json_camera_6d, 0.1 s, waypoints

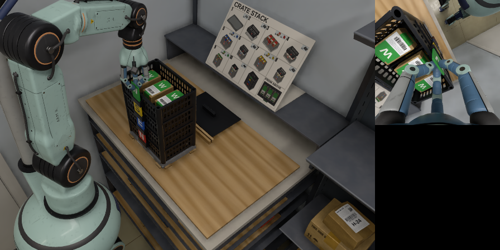R -175 -136 1166, -4 74 67, -93 -28 24, 1, tips 0 -8 146, 10 5 147, -6 2 146. Base. Camera 1091, 0 -70 -71
{"arm": {"position": [-0.175, -0.136, 1.166], "rotation": [-0.365, 0.616, -0.698, -0.930, -0.275, 0.243], "gripper": 0.001, "thumb": [0.000, -0.008, 0.146], "index": [0.010, 0.005, 0.147], "middle": [-0.006, 0.002, 0.146]}, "base": [0.000, 0.000, 0.000]}

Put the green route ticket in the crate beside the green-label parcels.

{"arm": {"position": [-0.175, -0.129, 1.174], "rotation": [-0.365, 0.619, -0.695, -0.930, -0.273, 0.245], "gripper": 0.000, "thumb": [0.000, 0.000, 0.142], "index": [-0.004, -0.002, 0.139], "middle": [0.006, -0.002, 0.139]}, "base": [0.000, 0.001, 0.000]}
